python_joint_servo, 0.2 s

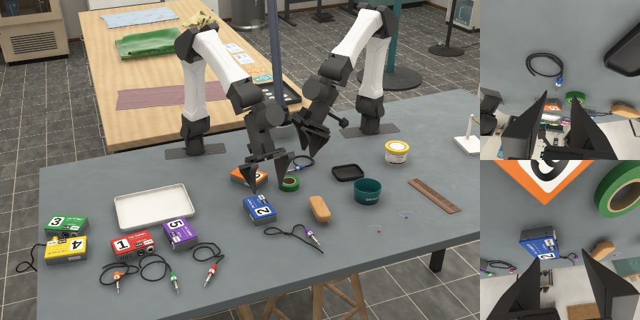R joints 28 6 116 25 98 12, 406 -133 61, 54 13 -83, -23 97 0, 75. L joints 52 -5 126 29 78 -20, 245 31 61, 14 -51 -85, 96 26 0, 45. Camera 1529 -363 831, -85 12 -51, 17 99 -4
right.servo_j([0.487, 0.101, 2.026, 0.436, 1.707, 0.212])
right.gripper.move(0.075)
left.servo_j([0.904, -0.081, 2.194, 0.505, 1.359, -0.343])
left.gripper.move(0.045)

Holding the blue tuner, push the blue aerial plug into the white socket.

right.servo_j([0.401, 0.153, 1.951, 0.464, 1.686, 0.179])
left.servo_j([0.913, -0.057, 2.186, 0.490, 1.347, -0.360])
